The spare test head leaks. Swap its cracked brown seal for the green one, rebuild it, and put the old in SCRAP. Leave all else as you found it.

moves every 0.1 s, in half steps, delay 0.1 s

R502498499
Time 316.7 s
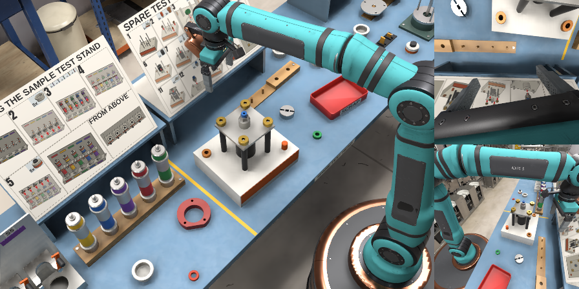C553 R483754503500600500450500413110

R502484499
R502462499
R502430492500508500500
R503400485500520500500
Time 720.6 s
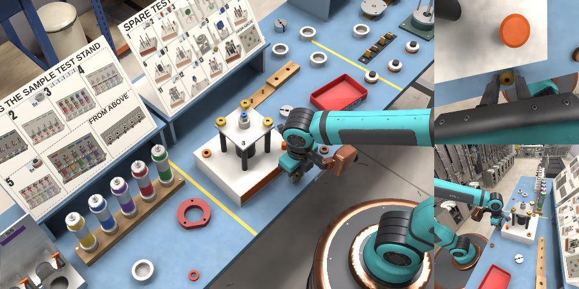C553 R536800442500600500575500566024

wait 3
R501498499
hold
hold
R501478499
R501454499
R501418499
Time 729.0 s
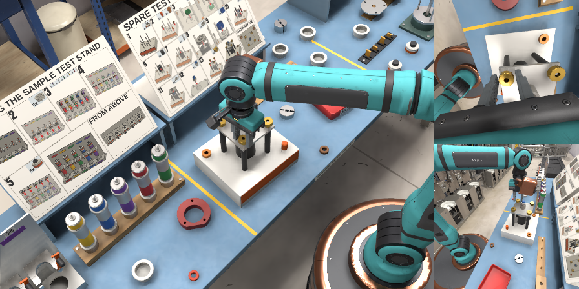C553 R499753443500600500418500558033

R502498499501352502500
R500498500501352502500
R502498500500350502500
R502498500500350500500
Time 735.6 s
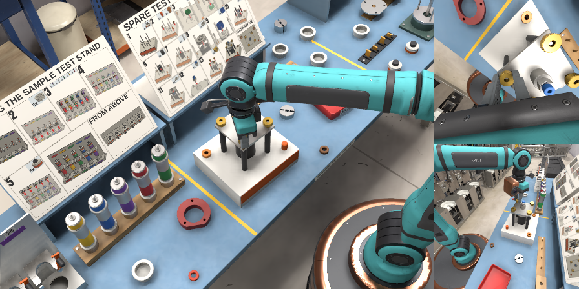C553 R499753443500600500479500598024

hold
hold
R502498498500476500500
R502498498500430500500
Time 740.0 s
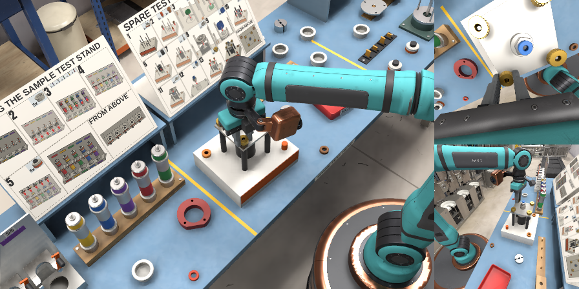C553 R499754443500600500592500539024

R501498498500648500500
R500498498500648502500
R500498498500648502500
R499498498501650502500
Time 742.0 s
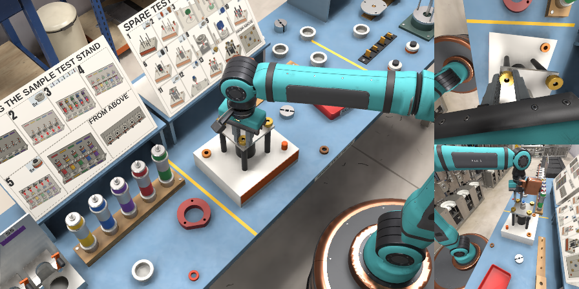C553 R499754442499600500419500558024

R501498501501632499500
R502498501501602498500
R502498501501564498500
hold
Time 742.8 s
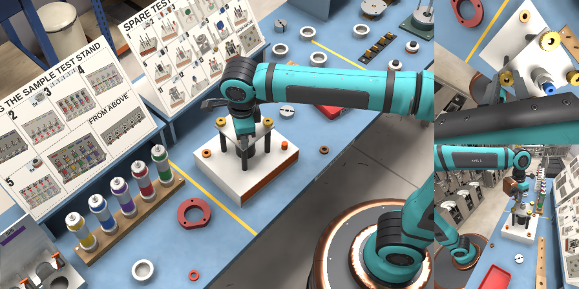C553 R499754443500600500484500599024

R502498500500500500515
R502498500500500500509
hold
hold
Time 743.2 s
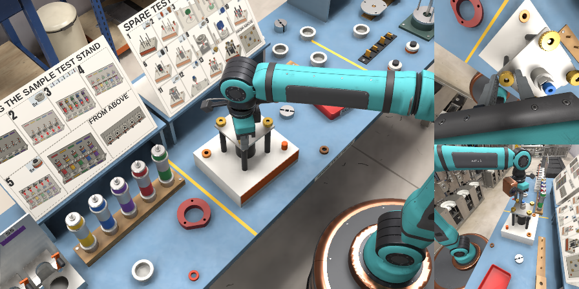C553 R499754443500600500485500599033

R502498498500492500500
R502498498500452500500
R502498498500408500500
R502498500500372500500
R502498501500358500500
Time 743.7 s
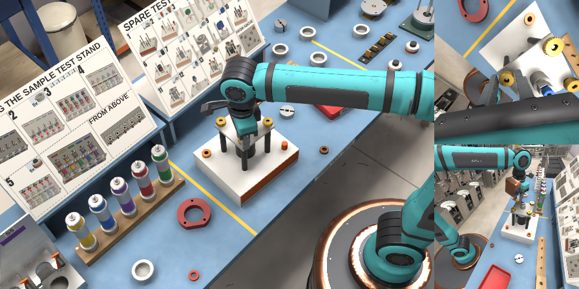C553 R499754443500600500465500594033

R503498499500354500500
R503496500501352501500
R502496499501352502500
R502496499501350502500
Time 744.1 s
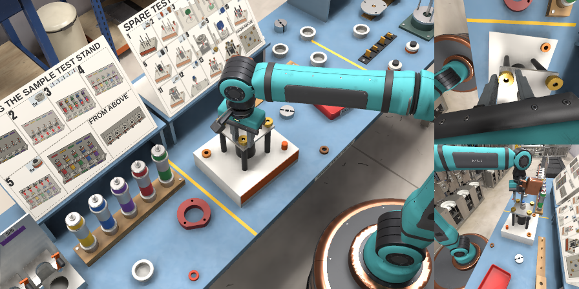C553 R499754443501600500408501540033

R502498500500352500500
R502498500500352500500
R502498500500352502500
R503498499499352502500
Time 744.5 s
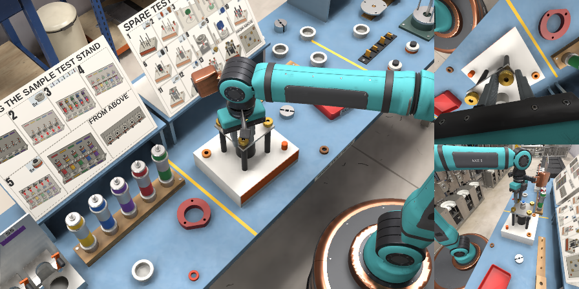C553 R499754443501600500409501459033

R503498500499350502500
R503498500498350501500
R502498499499352498500
R502498499499352498500
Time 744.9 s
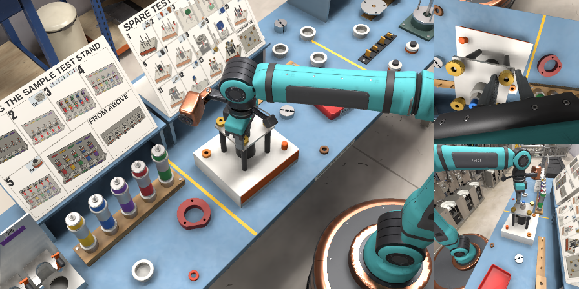C553 R499754443500600501470501405033

R502498500500352500500
R502498500498352500500
R502498501498352499500
R503498499498352499500
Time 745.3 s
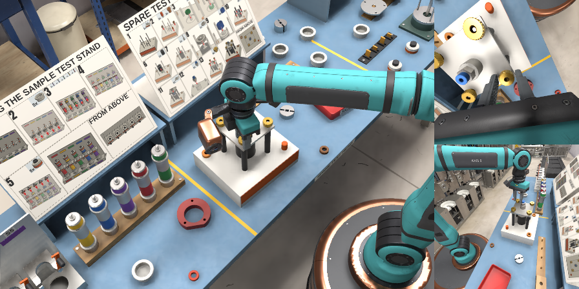C553 R499754443500600501550501413033

R501498499499352499500
R502498499500350500500
R502498499500350500500
R502498500500352500500
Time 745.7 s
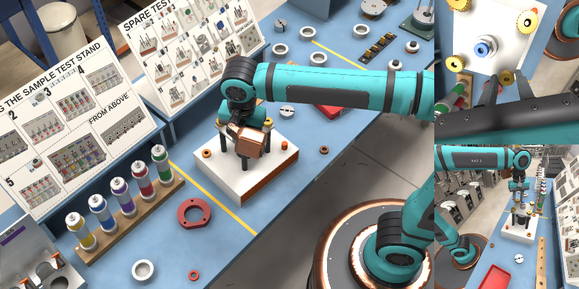C553 R499754443500600500598500479033

R502498500500352498500
R502498500500358498500
R502498501501390498500
R503498500503428500500
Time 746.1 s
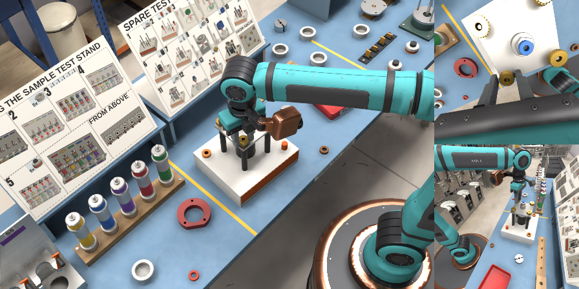C553 R499754443500600499582501558033

R501498499503464500500
hold
R502498499500496500500
R502498499500500500467
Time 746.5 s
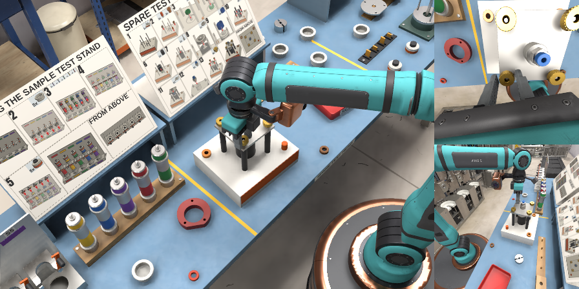C553 R499754443500600500559500581033

hold
hold
R502498499
R502498499500508500500
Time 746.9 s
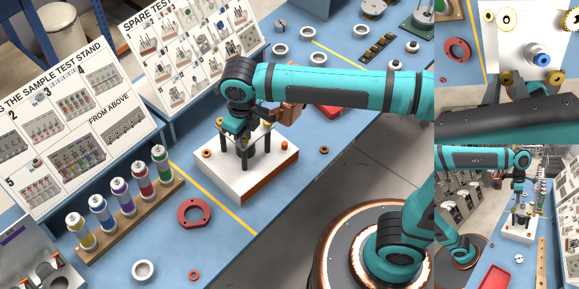C553 R499754443500600500559500581024

R502498499500546500500
R502498499500590500500
R502498499500626500500
R501498499500642500500
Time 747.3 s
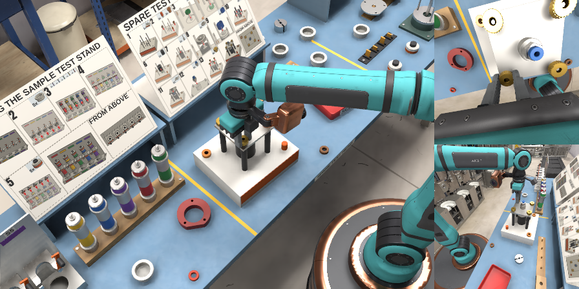C553 R499754443500600500579500561024

R501498498500648500500
R501498498500648500500
R500498498500648500500
R500498498500648500500
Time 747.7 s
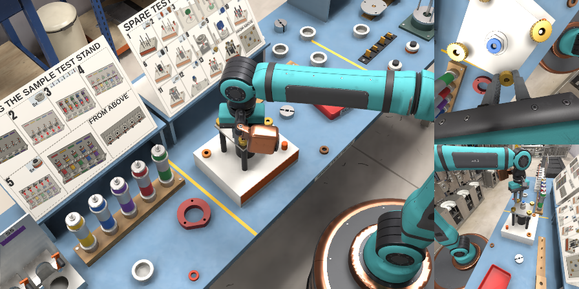C553 R499754443500600500599500483024

R499498498500648500500
R500498500501648502500
R500498500501650502500
R500498500502650501500
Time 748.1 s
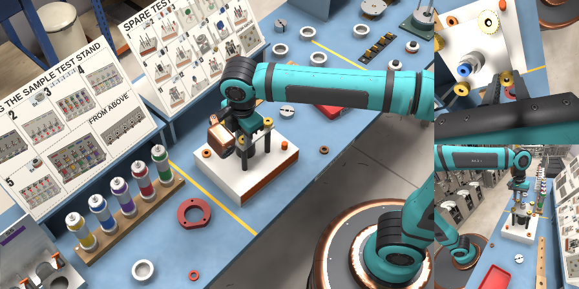C553 R499754443500600500554500416024

R500498500502650501500
R500498500502648500500
R500498500502648500500
R500498500502648500500
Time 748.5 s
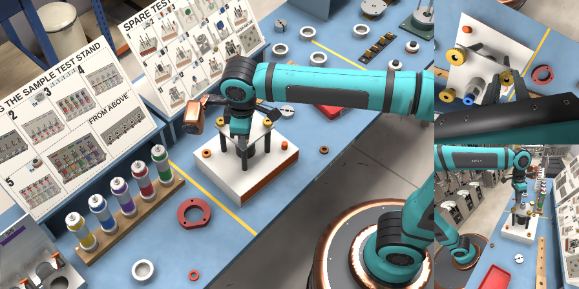C553 R499754443500600500474500404024

R500498500502648499500
R500498500502648499500
R500498500501648499500
R500498500501650498500
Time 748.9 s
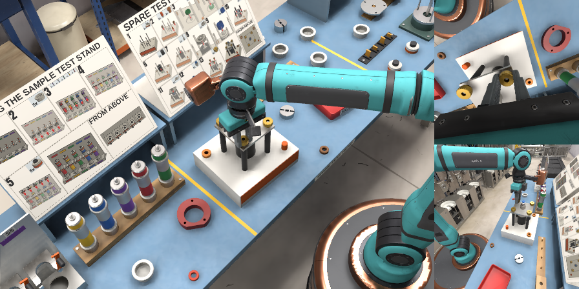C553 R499754442500600499411500454024

R500498500501650498500
R500498500500650500500
R500498500500648500500
R501498502500648500500
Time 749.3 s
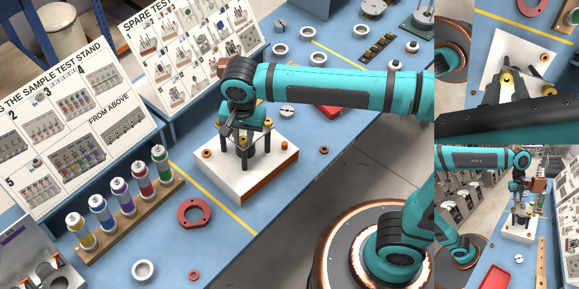C553 R499754442499600500407500536024

R501498502499648498500
R501498502499644498500
R502498501500616500500
R502498501501582498500
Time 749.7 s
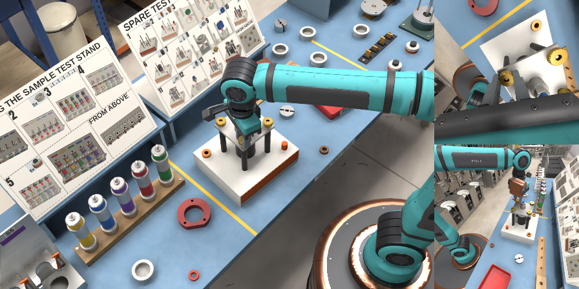C553 R499754443499600500462500593024

R502498501501546498500
hold
hold
hold
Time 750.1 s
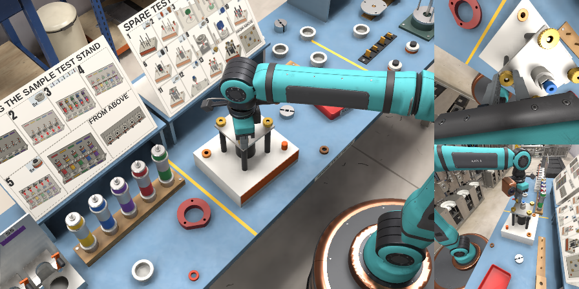C553 R499754443500600500489500599024

R502498500500500500500
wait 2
R502498500500500500514
R502498500500500500509
hold
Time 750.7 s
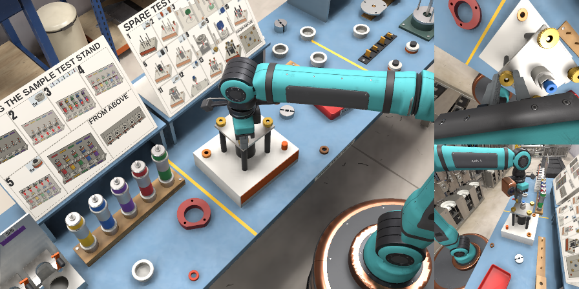C553 R499754443500600500490500599035

hold
R502498498500474500500
R502498498500430500500
R502498500500388500500
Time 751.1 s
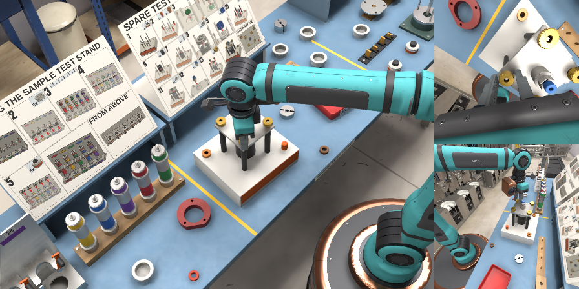C553 R499754443500600500488500599033

R502498500500364500500
R502498501500354500500
R503498499500352500500
R501496499500352500500
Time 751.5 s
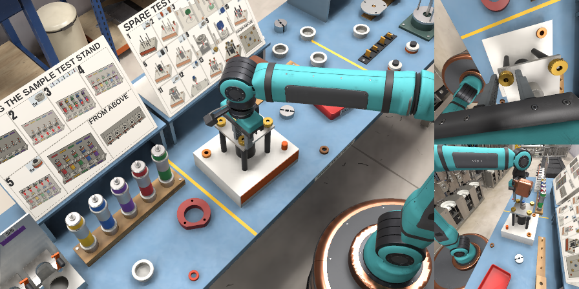C553 R499754443500600500428500570033

R502496499501352502500
R502498499501352502500
R502498500500350502500
R502498500500350502500
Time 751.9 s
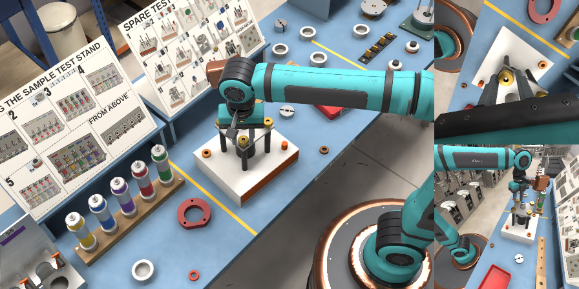C553 R499754443501600500400501494033

R502498499499352502500
R503498499499352502500
R503498500498352499500
R503498500499352498500
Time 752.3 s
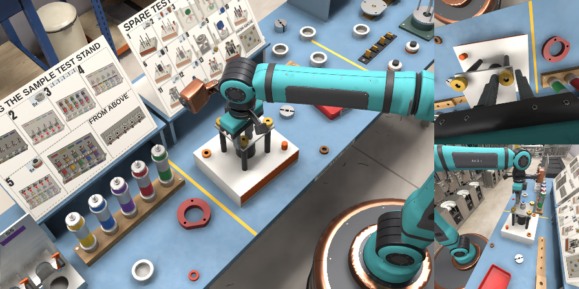C553 R499754442500600501438500422033

R502498499500352500500
R502498499498352501500
R502498500498352500500
R502498500498352500500
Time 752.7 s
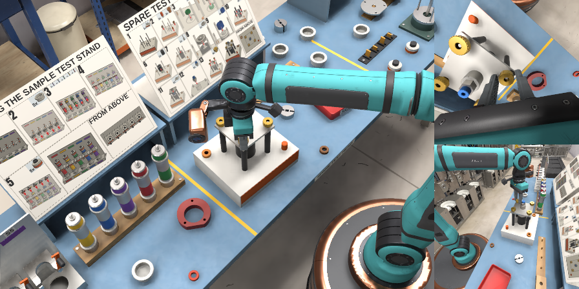C553 R499754442500600501516501401033

R502498501498350499500
R503498499500350500500
R501498499500350500500
R502498499500370500500
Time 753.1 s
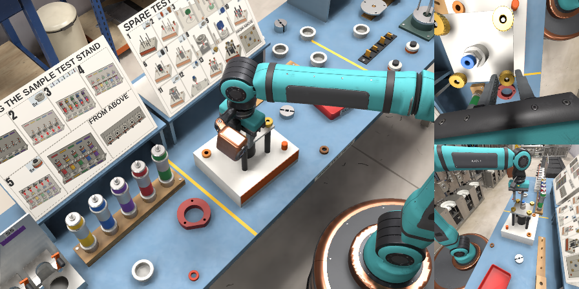C553 R499754443500600500584500446033

R502498499499400498500
R502498500500438498500
R502498500500468498500
hold
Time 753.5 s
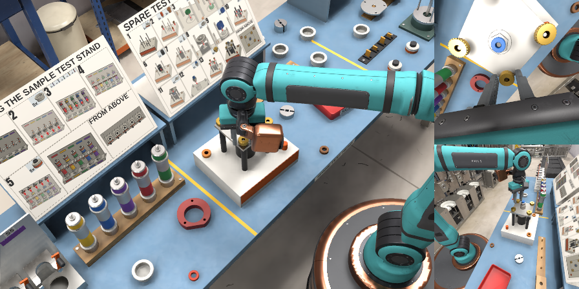C553 R499754443500600500600500505033

hold
R502498500500500500467
hold
hold
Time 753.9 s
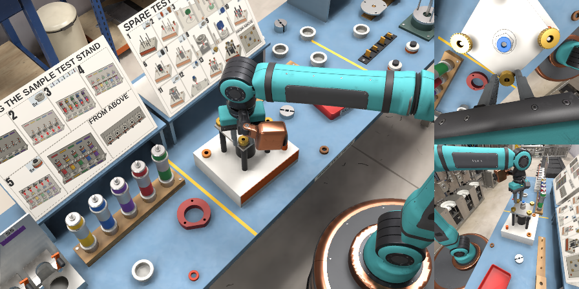C553 R499754443500600500599500511024

hold
R500498498502524500500
R500498498502566500500
R500498498502606500500
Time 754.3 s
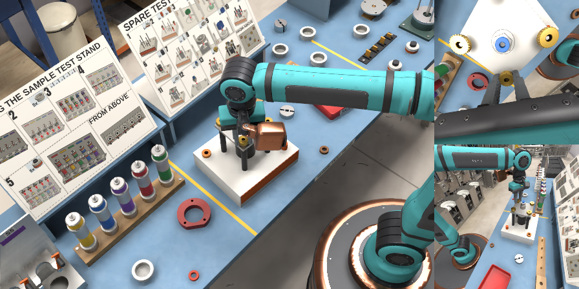C553 R499754443500600500600500505024

R500498500500630500500
R500498500500640502500
R500498500501642502500
R500498500501644502500
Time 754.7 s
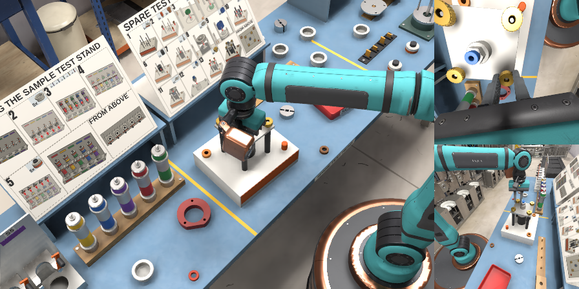C553 R499754443500600500580500440024

R500498500501644501500
R500498500502644501500
R500498500502642501500
R500498500502642500500
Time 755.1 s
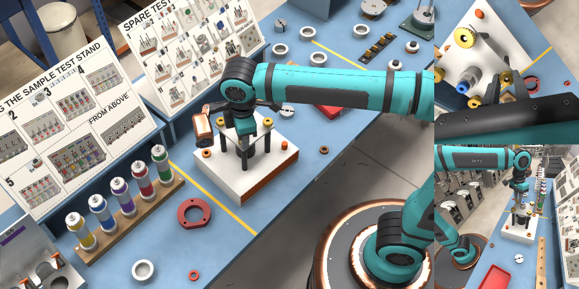C553 R499754443500600500512500401024

R500498500502642500500
R500498500502644500500
R500498500502644499500
R500498500502644499500
